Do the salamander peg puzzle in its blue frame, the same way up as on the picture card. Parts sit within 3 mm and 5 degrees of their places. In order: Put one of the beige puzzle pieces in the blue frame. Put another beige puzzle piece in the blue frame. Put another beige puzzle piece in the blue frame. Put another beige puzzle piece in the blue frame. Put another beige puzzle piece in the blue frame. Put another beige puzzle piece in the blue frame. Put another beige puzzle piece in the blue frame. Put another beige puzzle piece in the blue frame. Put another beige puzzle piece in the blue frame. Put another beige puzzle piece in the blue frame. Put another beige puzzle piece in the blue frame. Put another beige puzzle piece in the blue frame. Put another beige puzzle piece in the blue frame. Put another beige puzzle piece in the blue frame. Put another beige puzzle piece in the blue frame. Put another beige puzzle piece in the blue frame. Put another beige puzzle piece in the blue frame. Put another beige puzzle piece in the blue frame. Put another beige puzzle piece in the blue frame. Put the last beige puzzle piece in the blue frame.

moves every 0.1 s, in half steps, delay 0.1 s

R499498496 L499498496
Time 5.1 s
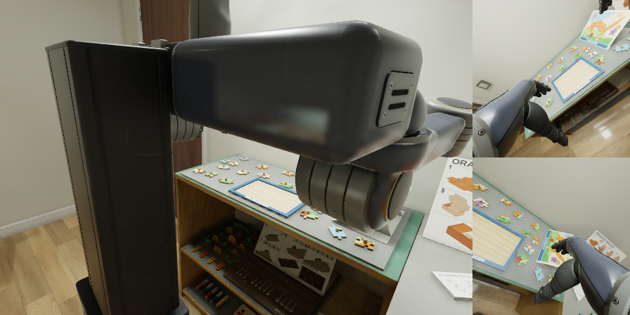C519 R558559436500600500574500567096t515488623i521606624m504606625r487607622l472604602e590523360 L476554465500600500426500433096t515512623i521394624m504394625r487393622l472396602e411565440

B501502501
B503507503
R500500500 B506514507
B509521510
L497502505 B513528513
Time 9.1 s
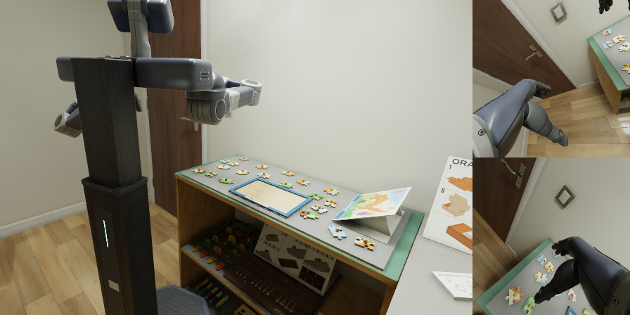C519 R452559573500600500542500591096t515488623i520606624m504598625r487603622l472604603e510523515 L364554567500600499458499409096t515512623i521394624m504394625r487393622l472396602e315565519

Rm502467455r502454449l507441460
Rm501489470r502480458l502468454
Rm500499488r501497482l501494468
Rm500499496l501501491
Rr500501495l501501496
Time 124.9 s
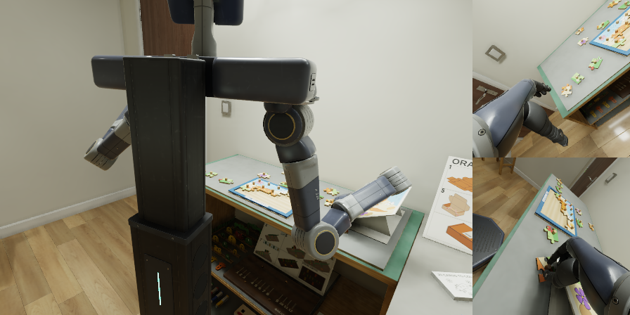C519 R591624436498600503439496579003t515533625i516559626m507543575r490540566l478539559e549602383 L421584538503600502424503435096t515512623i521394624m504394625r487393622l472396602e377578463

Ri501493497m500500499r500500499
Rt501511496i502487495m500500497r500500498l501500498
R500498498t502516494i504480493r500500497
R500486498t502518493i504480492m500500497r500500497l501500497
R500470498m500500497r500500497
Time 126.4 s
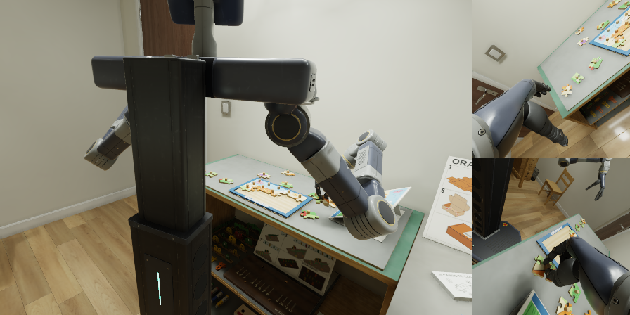C519 R575604451497600501404497528000t513538623i525554626m507544564r491541557l479541552e581581380 L421584538503600502424503435096t515512623i521394624m504394625r487393622l472396602e377578463

R441500553502434500500e570418588
R441500553502434500500i496481491r500501499l500501499e556416603
R441500551502434500500e531434620
R441500551501434502500t511517494i498481492r500502499e510444629
R441500551500434502500t506519493i503485494e492446634
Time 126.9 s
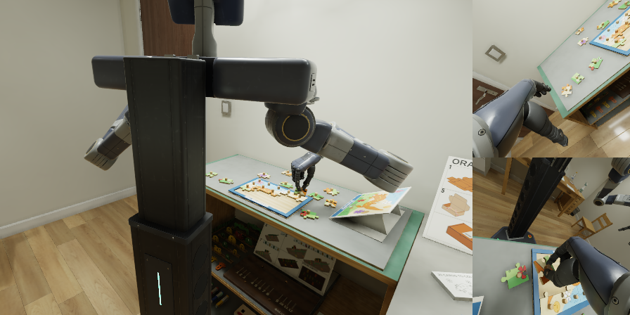C519 R559604466497600498406497465000t518535624i516555625m507545563r490542556l478542551e598560406 L421584538503600502424503435096t515512623i521394624m504394625r487393622l472396602e377578463

R441498553500434500500t499518494e478438633
R441498551502434500500t496517494i503485494e458452630
R441500551502434500500t494516495i503483494e444454622
R441500551502434500500t493513496i502485495e431448616
R441498551502434500500t493508498i501489497e416454609
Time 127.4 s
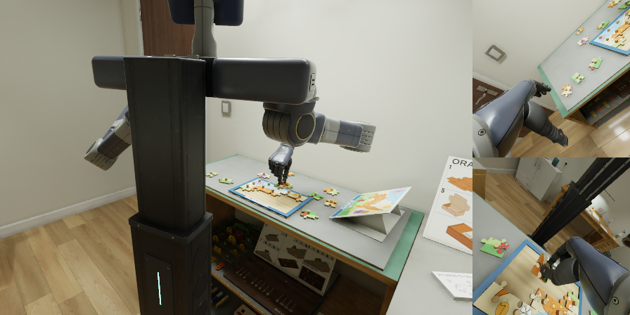C519 R543605481498600496446496416000t525537624i516556626m507545563r490543556l478542551e590545441 L421584538503600502424503435096t515512623i521394624m504394625r487393622l472396602e377578462

R441498551502434500500t493506498i501491497e408460594
R444500550502434500500e398464585
R449506545500440500500i502490496e403484564
R455516538502448500500r500500501l501499501e413504548
R471536526502464500500e434516531
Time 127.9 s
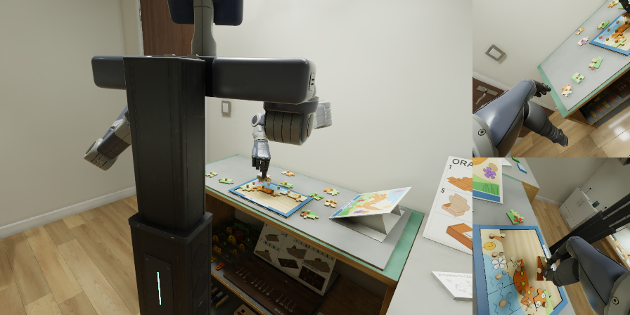C519 R527605495500600495505495400001t517535625i516557626m507545563r490543556l478542551e564536466 L421584538503600502424503435096t515512623i521394624m504394625r487393622l472396602e377578462

R487548511502482499500t500511497i501490497
R496544501t501512496i502489496r500500499
R500532498t501513496i502488496l500500499
R501518496500500500500i502487495
R501508496i502486495
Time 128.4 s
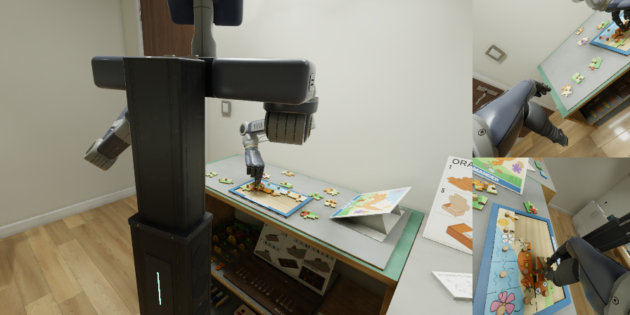C519 R523616499501600496522496403001t517535624i516557626m507545563r490543556l478541551e554541470 L421584538503600502424503435096t515512623i521394624m504394625r487393622l472396602e377578462

R500504498t500513496
hold
hold
hold
hold
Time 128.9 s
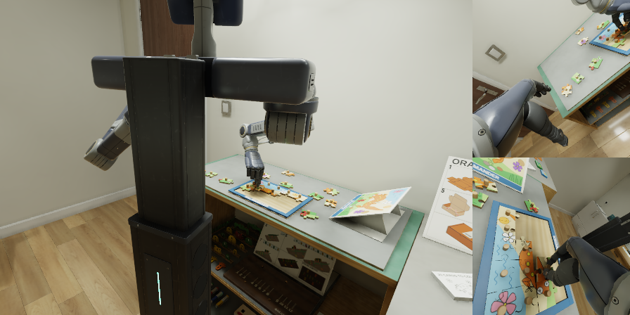C519 R523617499501600496523496403001t516535625i516557626m507545563r490543556l478541551e554542470 L421584538503600502424503435096t515512623i521394624m504394625r487393622l472396602e377578462

hold
hold
hold
hold
R503498497
hold
hold
R501498496
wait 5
Rt499513496
hold
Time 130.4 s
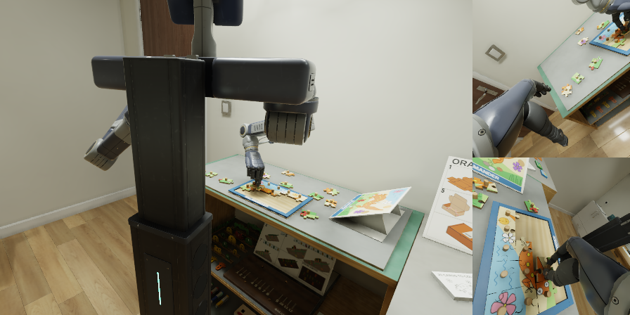C519 R523617499501600496522496403001t516535625i516557626m507545563r490543556l478541551e554542470 L421584538503600502424503435096t515512623i521394624m504394625r487393622l472396602e377578462

hold
R500506494501488502500
R501512490503478503500t501510497i502489497
R500514492501484502500t501509497i502491497
R501512494
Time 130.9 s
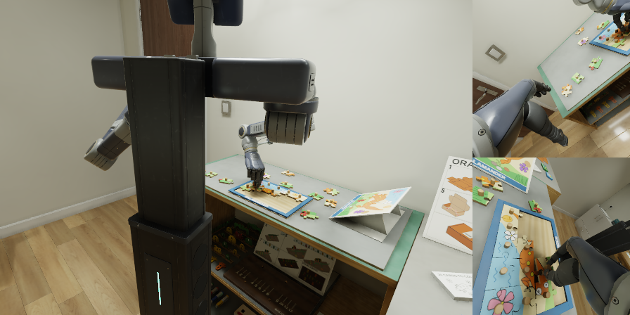C519 R523618498500600497531497405001t514535624i516557626m507545563r490543556l478541551e555542470 L421584538503600502424503435096t515512623i521394624m504394625r487393622l472396602e377578462

R501510496r500500501l500500501
R500506498i501491497
R500506498
R500508498e493498502
R501512496502502500500t502510497i501490496
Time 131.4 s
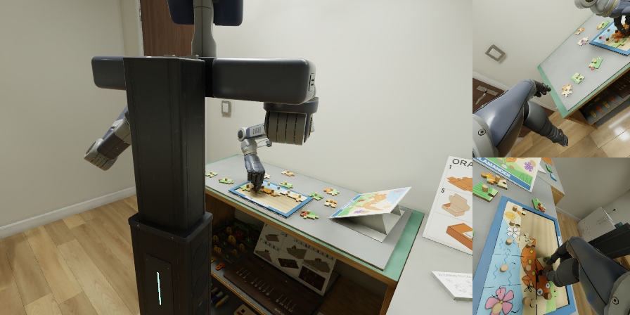C519 R523621498500600497533497406001t514535624i516557626m507545563r490543557l478541552e554543470 L421584538503600502424503435096t515512623i521394624m504394625r487393622l472396602e377578462

R501514496t502511497i501488496
R501516496500502500500t503512496i502486495r500500499
Rt503514496i503484495l501500499
Rt502516495i503482493
Rt502517494i503480492
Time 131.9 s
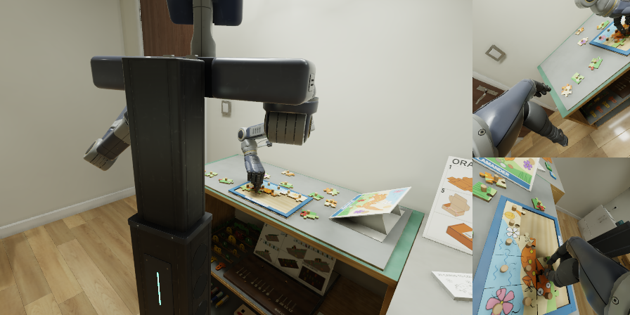C519 R523621498500600499531499405000t514536624i516557626m507545563r490543556l478541552e554543470 L421584537503600502424503435096t515512623i521394624m504394625r487393622l472396602e377578463

Rt502517494
R501514496
R501506496498498501500
R500498498
R500494498498498500500
R501490496
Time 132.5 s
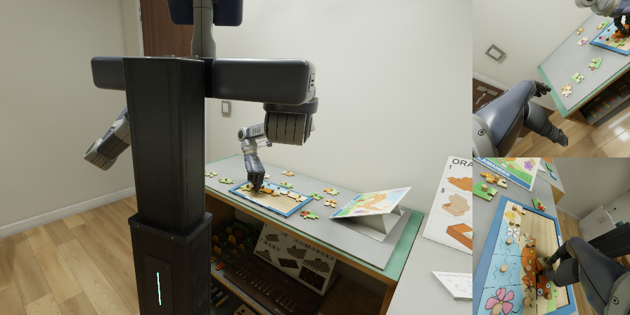C519 R523621498500600498532498405000t514536624i516557626m507545563r490543556l479541551e554543470 L421585538503600502424503435096t515512623i521394624m504394625r487393622l472396602e377578463

Rt502512496i502486495
Rt502508498i502491497
R500498498
R500498498l500500501
Ri501491497
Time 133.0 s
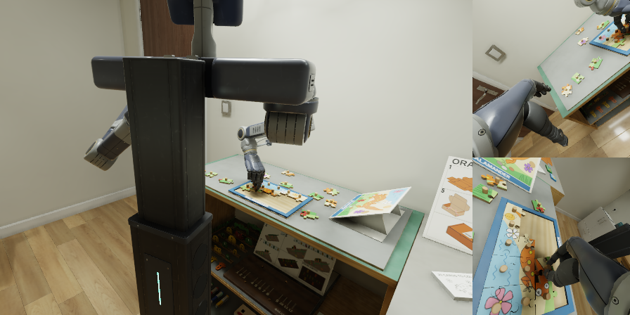C519 R523620498500600497533497406001t514535624i516557626m507545563r490543556l479541551e554542470 L421584537503600502424503435096t515512623i521394624m504394625r487393622l472396602e377578463

hold
hold
R501494496
R500488498500502500500
R500482498500510500500
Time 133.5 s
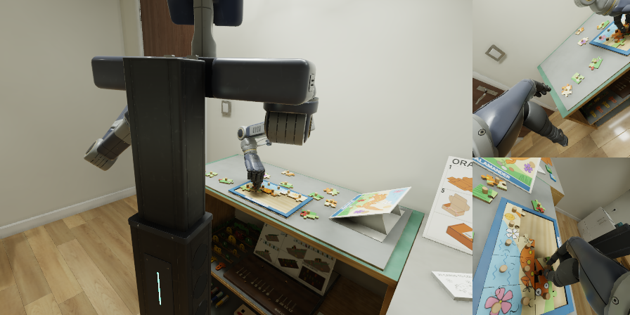C519 R523619498500600497533497406001t515534624i516556626m507545563r490543556l478541551e554542470 L421584538503600502424503435096t515512623i521394624m504394625r487393622l472396602e377578463

R502480499500520500500
R502488499500526500500
R500500498499526498500
R499504496499516498500e496502501
R499502496500506500500
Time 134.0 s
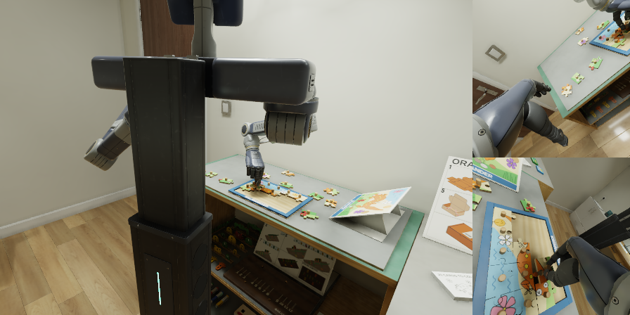C519 R523616498501600497515497401001t515534624i516556626m507545563r490543556l478541551e556542469 L421584538503600502424503435096t515512623i521394624m504394625r487393622l472396602e377578463

R500500498
hold
hold
hold
R501500496
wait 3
R501512496502498500500
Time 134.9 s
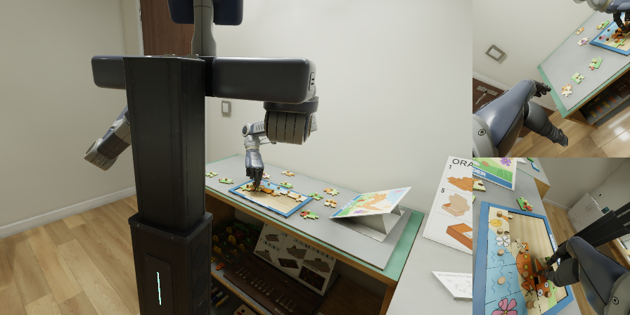C519 R522617498501600496513496401001t515534624i516556626m507545563r490543556l478541551e556542469 L421584538503600502424503435096t515512623i521394624m504394625r487393622l472396602e377578462

R501522496502496500500
R501520496
R501510496
R501506496
R502508499
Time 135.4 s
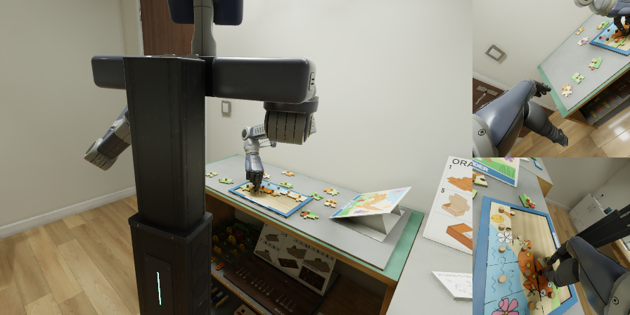C519 R522621498501600497514497401001t515534624i516556626m507545563r490543556l478541551e556544469 L421584538503600502424503435096t515512623i521394624m504394625r487393622l472396602e377578462

R502510499500502500500t501511497
R503514497500504500500t501512497i502488496
Rt501513496i502485495
Rt502513496i503483494
R500502498t502515495l500500499
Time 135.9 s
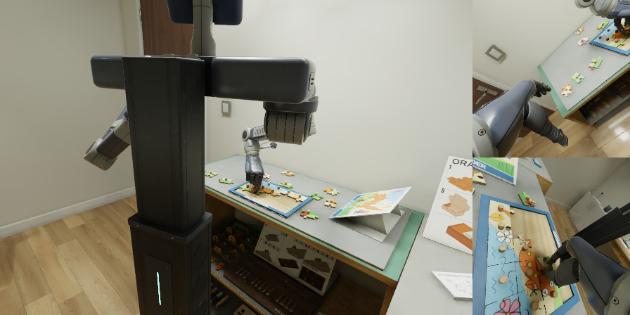C519 R523623498501600497513497401000t514536624i516557626m507545563r490543556l478541551e556545469 L421584538503600502424503435096t515512623i521394624m504394625r487393622l472396602e377578462

Rt503517494i503482493
Ri503481492
R500500498500504500500
R500500498500508500500t502513496i503486495
Rt501505499i501495499
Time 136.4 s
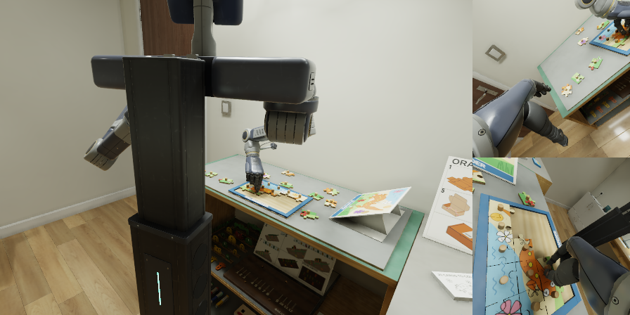C519 R523623498501600497512497401000t514536624i516556626m507545563r490543556l478541551e555546469 L421584538503600502424503435096t515512623i521394624m504394625r487393622l472396602e377578462

R500498498502502500500t500499500i500501500
R500496498t500498500i499502500
R500494498t500496500i499503500
R500488498t500496500i499505500m500500501r500500501l500500501
R501478496500502500500t501493500i499508499m500498504r500497503l500500503
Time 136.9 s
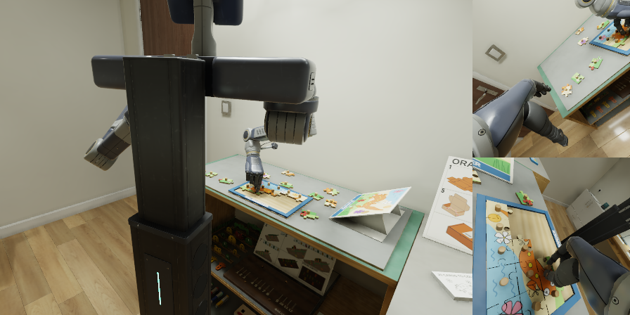C519 R523623498500600498509498400003t514533625i516559626m507545563r490543556l478541551e556545468 L421584538503600502424503435096t515512623i521394624m504394625r487393622l472396602e377578462

R506460493500508500500t501496500i500506499m500499507r500498506l501497504e515476500
R515446489500516500500m500500505l501499504e531470491
R534452480500532500500i500501500m500500503r500500503e555478477
R549464471500550500500m500500502r500500502l501499503e577488458
R560474468500562502500r500500502l501499503e587494444
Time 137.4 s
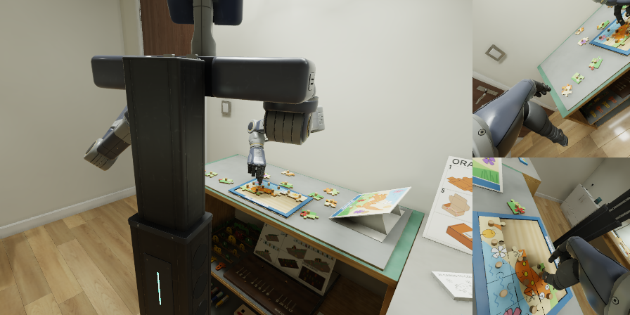C519 R526612496500600498495498400012t515528625i515566625m507544569r490541562l478540555e564540465 L421585538503600502424503435096t515512623i521394624m504394625r487393622l472396602e377578462

R563478465500568502500i500499500m500500502e588498432
R563480463500568500500m499500502r500500502l500500502e584496422
R563478465500568500500m499500502r500500502e578494413
R563478465500568502500m500500502r500500502e569498408
R563480465500568502500m500500502l500500501e560498402
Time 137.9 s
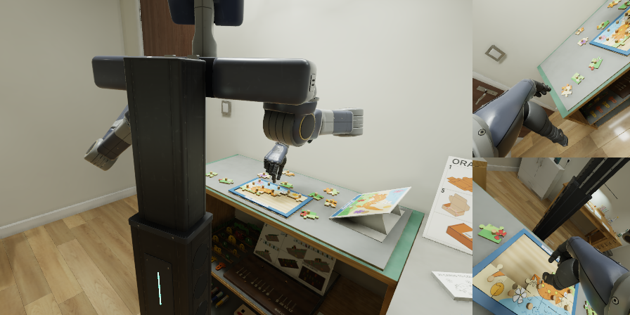C519 R543606487499600498437498422012t515528625i515566626m506543572r490540565l479539559e588538445 L421584538503600502424503435096t515512623i521394624m504394625r487393622l472396602e377578462

R563480463500568502500e551498397
R563480463500568500500e542496391
R563480465500568500500m500501501e533490389
R563480465500568502500e522490390
R563478465500566502500e513486394
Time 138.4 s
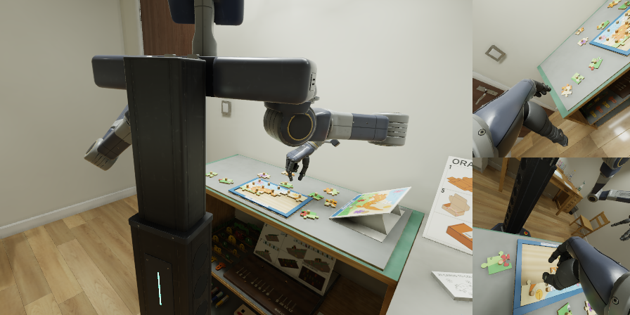C519 R560600478497600500403497478012t515528625i515566626m506543574r490540566l479539560e602536415 L421584537503600502424503435096t515512623i521394624m504394625r487393622l472396602e377578462

R561478464500566500500e504484396
R561480464500568500500e495488391
R563480465500568500500e487488398
R563480465500568500500e481484404
R561480464500568500500e474478409
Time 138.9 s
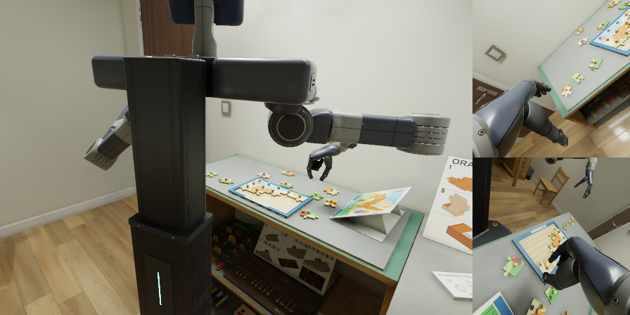C519 R578595469497600501409497542012t515528625i515566626m506544574r490540566l479539560e602532385 L421584537503600502424503436096t515512623i521394624m504394625r487393622l472396602e377578463

R561478464500568500500e469472418
R560480466500566500500e466472423
R560480466500566500500e465470435
R560480466500568500500e463460443
R558480465500566498500e462454453
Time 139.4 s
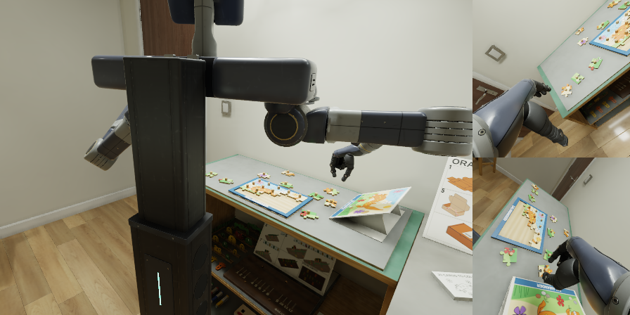C519 R595589459498600503453496588012t515528625i515566626m506544574r490540566l479539560e594525363 L421584537503600502424503435096t515512623i521394624m504394625r487393622l472396602e377578463

R552482468500558498500e466452464
R537486478500542500500e478462482
R522492487500526500500e487476493
R510496494e495488497
hold
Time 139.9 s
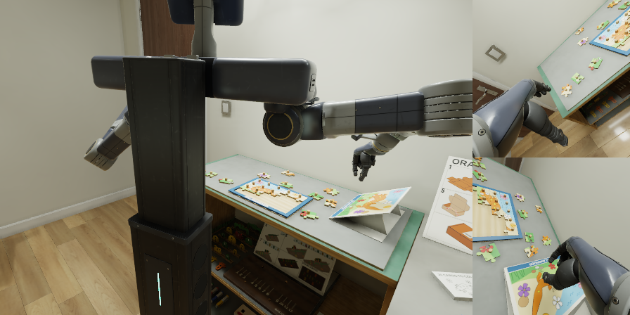C519 R607585453500600504499496600012t515528625i515566626m506544574r490540566l479539560e586514354 L421584537503600502424503435096t515512623i521394624m504394625r487393622l472396602e377578463

hold
R499500498500500500500
hold
Re502518499
Re501538488
Re501536490
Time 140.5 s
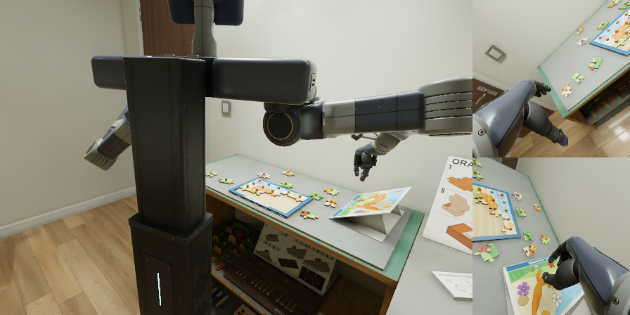C519 R608585453500600503499497600012t515528625i515566626m506544574r490540566l479539560e586515354 L421584537503600502424503435096t515512623i521394624m504394625r487393622l472396602e377578463

hold
hold
hold
B500500499
B500498491
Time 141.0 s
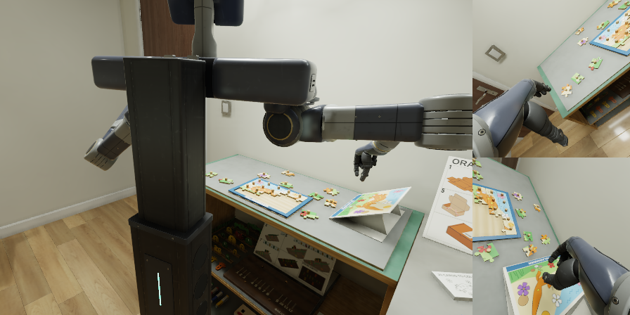C519 R608585453500600503499497600012t515528625i515566626m506544574r490540566l479539560e586520353 L421584537503600502424503435096t515512623i521394624m504394625r487393622l472396602e377578463

B499494476
R501500496 B497489459
B496486446
B496484439
B496483438
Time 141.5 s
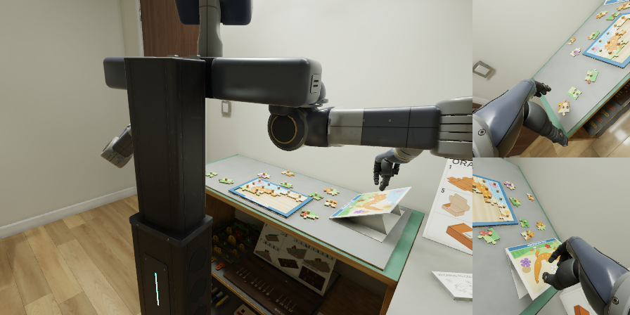C519 R617585430500600503513497599012t515528625i515566626m506544574r490540566l479539560e583520337 L444584540503600502415503447096t515512623i521394624m504394625r487393622l472396602e388578470

B497485443
B498488453
B498492468
B499497486
hold
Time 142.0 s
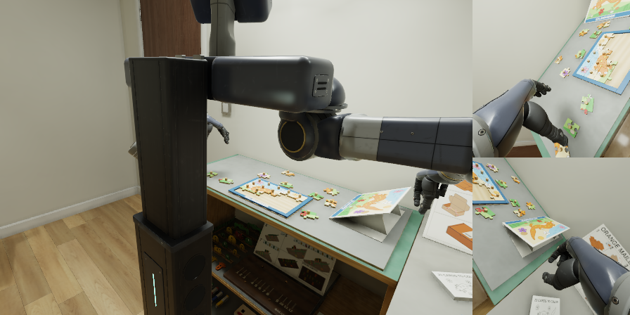C519 R625585400501600504530496595012t515528625i515566626m506544574r490540566l479539560e574520312 L474584538503600501407503462096t515512623i521394624m504394625r487393622l472396602e408578481

hold
hold
hold
hold
hold
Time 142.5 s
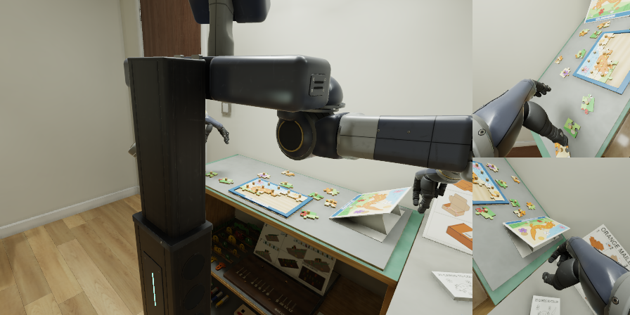C519 R625585401501600503530497595012t515528625i515566626m506544574r490540566l479539560e573520312 L473584539503600501408503462096t515512623i521394624m504394625r487393622l472396602e408578481

hold
hold
hold
Li498500500m500512501r500507501l500501500
Li496500500m500543488r500533498l502518507
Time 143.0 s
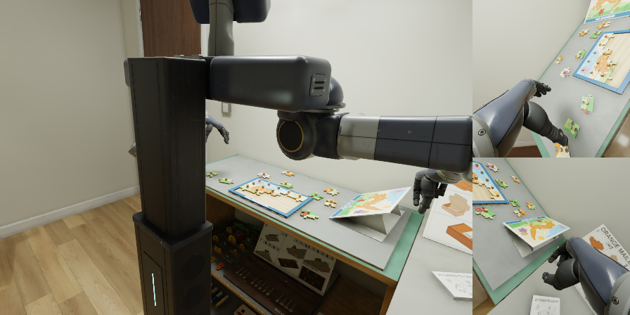C519 R625585401501600503530497595012t515528625i515566626m506544574r490540566l479539560e573520312 L473584539503600501408503462096t515512623i521394624m504394625r487393622l472396602e408578481

Li495500500m501559464r502562474l505549500
Li496500500m502546454r502556453l507563475
Lm502521464r503533451l505546453
Lm501505484r502508471l503518460
Lm501502493l500501479
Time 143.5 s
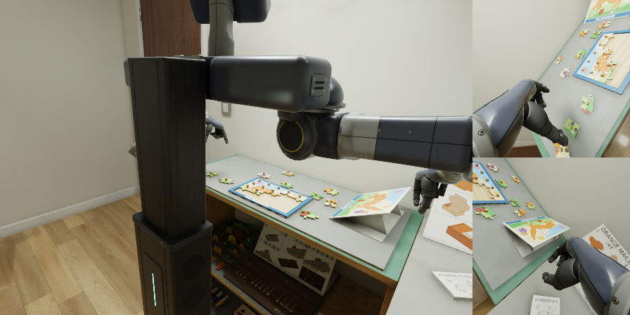C519 R625585400501600503530497595012t515528625i515566626m506544574r490540566l479539560e573520312 L473584539503600501408503462072t515512623i516395624m506455580r490460575l478463572e408578481

Lm500501495l501500496
L498504500t500493501i500512501r500499496l501499496
L495514503t500488501i500517501
L490534508500496500500t500488501i500515501l500499498
L485562517500494500500t500487500i500513500
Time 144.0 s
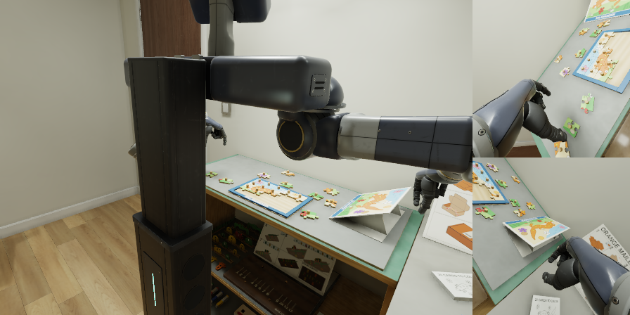C519 R625585400501600503530497595012t515528625i515566626m506544574r490540566l479539560e573520312 L473587539503600501408503462056t515504624i515408625m506457574r490460567l479461560e409579480

L479584524500492500500t500487500i500514500
L477596525500492498500t500487500i500513500e523542460
L480594522500492498500t500488500i500512500e526540463
L485582517502494500500t500489500i500511500e522528472
L491564510t500490500i500504500e516520479
